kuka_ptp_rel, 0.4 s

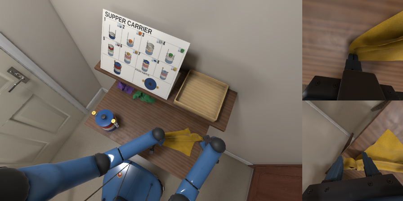R joints 11 15 80 2 -84 -61, 568 -305 87, 21 0 -98, -75 65 -16, 50. L joints -34 15 69 0 -84 29, 447 -27 13, 0 0 -100, -9 -100 0, 2. Torso joints 786. Base. Camera 293 -51 1037, 36 17 -92, 47 -88 2

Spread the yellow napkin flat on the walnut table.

R: PTP_REL {A1 -0.26, A2 -0.31, A3 0.32, A4 -0.06, A5 -0.45, A6 -3.75}
L: PTP_REL {A1 0.03, A2 -0.46, A3 1.92, A4 -0.02, A5 -1.41, A6 -0.03}
L: GRIP(0.0)
